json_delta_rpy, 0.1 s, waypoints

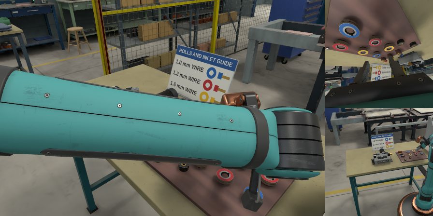R 502 4 88, 32 62 -71, -89 46 0, 54. Camera 174 -250 443, 45 74 -51, 85 -53 -2

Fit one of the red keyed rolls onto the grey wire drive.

{"arm": {"position": {"x": -0.5, "y": 0.8, "z": -38.4}}}
